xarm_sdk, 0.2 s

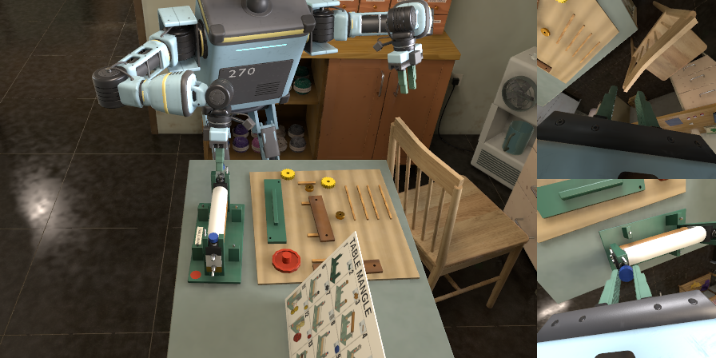R 505 -231 186, 25 -9 -97, 91 -31 26, 23. L 446 386 310, 31 15 -94, -42 91 1, 33. Base. Camera 1631 -495 1128, -71 26 -65, 32 95 4
right.set_servo_cartesian([505.2, -231.3, 186.1, 164.8, 0.1, 71.4])
right.set_gripper_position(177)
left.set_servo_cartesian([446.1, 385.6, 310.3, 179.7, 20.2, -155.6])
left.set_gripper_position(253)
base.move(0.0, 0.0, 0.0)

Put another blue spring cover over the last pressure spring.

right.set_servo_cartesian([505.2, -231.4, 179.1, 164.9, -0.1, 71.5])
right.set_gripper_position(0)
left.set_servo_cartesian([446.1, 385.5, 310.4, 179.7, 20.2, -155.6])
base.move(0.0, -0.1, 0.0)
